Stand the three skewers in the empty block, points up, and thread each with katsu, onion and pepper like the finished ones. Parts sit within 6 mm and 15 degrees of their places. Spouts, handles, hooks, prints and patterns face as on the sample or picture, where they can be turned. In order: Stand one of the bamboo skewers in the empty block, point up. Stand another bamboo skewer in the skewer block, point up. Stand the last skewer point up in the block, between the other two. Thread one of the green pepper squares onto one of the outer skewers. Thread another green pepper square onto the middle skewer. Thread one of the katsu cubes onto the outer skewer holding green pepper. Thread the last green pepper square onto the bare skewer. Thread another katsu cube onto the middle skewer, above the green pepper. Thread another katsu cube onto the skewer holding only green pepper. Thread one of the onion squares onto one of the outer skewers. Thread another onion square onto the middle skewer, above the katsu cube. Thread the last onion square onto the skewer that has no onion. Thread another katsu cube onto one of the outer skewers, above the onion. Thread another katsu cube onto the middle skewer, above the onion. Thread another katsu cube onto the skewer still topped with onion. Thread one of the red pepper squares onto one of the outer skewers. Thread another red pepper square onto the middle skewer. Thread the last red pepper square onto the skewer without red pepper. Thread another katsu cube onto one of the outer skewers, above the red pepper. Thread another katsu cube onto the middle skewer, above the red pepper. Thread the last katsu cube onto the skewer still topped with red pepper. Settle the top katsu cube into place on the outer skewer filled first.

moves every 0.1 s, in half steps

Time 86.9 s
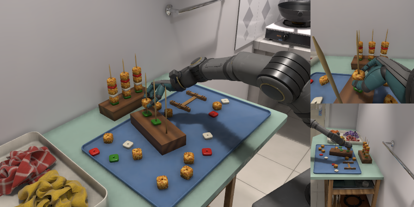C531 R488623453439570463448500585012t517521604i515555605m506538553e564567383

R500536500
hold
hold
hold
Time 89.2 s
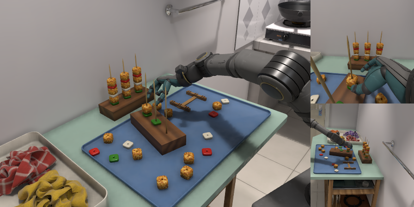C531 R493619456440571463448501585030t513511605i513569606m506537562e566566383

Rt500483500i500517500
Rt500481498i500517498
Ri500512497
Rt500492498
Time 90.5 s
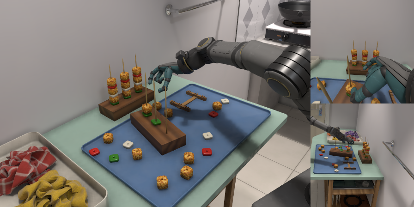C531 R495606457441573466451501587035t513507595i513572596m506537562e568563381

R490380478505510488500t500504499i501497499
R477384462506512487500t499499499i500500498
R466398450506514487500t500501499i500501500
R460422439507514485500t500505499i500495499m500500499
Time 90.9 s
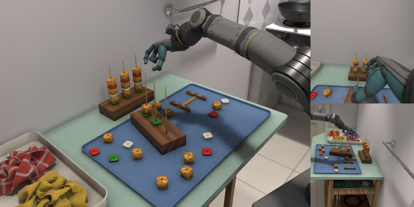C531 R490586450445579473458501591032t513509593i513571594m506537562e570562374

R457448434507514485500t500499498i500499497m499500500
R456482428507514485500t500500499i500500499
R453510426506516487500t500504498i500497499m500500499
R454544421505516485500t500500499i500501500m500500501
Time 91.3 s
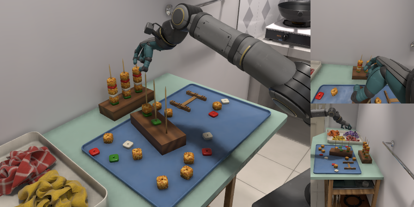C531 R482583437451585482467501594028t513512592i513567593m505537561e566565366

R454568421506516484500t500504499i500495498m500500499
R460590426506514484500t500507499i501492497m500500497
R464600435505514485500t500498499i500501499m500500501
R469608441502512489500
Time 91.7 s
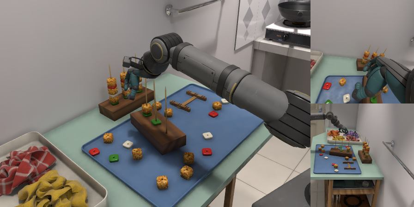C531 R474600424458590489476500597024t513514591i513564591m505537561e561574355

R470610446503512490500
R474614451503510490500
R474614454502510491500i500501500
R477610459502508491500
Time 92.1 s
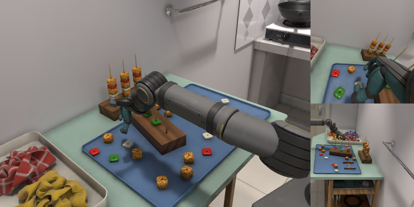C531 R469621415463593493482500598030t513510591i513568591m505537563e557585347

R479602463501508493500
R484580473
R487558481500504497500e493518499
R493530489500502497500e497504503
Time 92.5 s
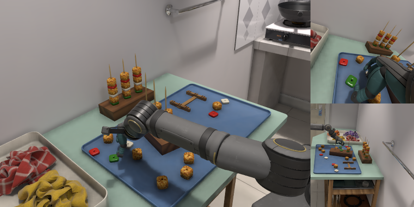C531 R466635410466594495486500599030t513510591i513568591m505537563e555593344

hold
hold
hold
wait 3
R492510501500498500500t500505500i500495500
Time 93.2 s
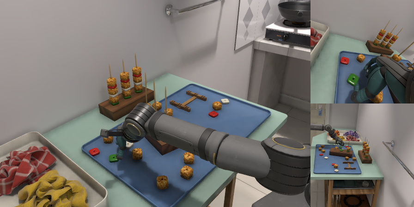C531 R466636410466594495486500599030t513510591i513568591m505537563e555593345

R484524500
R480536499i501495500
R483536498499498502500t501504500i501495500e491506513
R489528498i501495500
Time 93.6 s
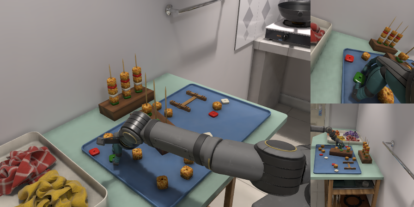C531 R462642409466594495485500599021t513516591i514562591m505537563e553595347

R496516502i500495500
R500508503t500502500i500495500
R502504501t500502500i500495500
Rt500504500i500495500
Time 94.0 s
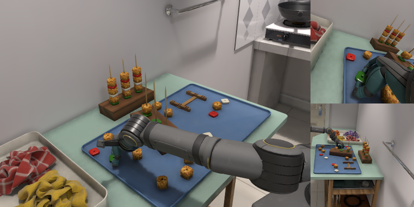C531 R462644409466594494484500599016t514518591i514556592m505537563e553595347

Rt500501499i500499499
Rt500503498i500497498m500500498
Rt500506498i501494497m500500497
hold
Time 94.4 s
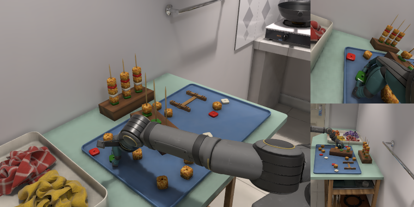C531 R462644409466594494484500599014t514520590i514556591m505537561e553595347

Rt500506499i501492498m500500497
hold
R502496501m500500497
R503482503t501506498
